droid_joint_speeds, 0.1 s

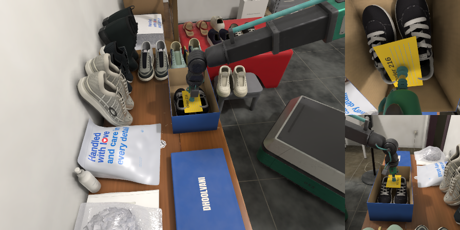R joints -39 71 121 121 0 -66 86, 591 441 506, 6 5 -100, -72 -69 -8, 40. Torso joints 432. Camera 239 917 1101, 46 -46 -76, -75 -66 -6

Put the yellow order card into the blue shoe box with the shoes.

[-0.11, 0.11, -0.082, -0.082, 0.00, 0.55, -0.16, 0.00, 0.000]
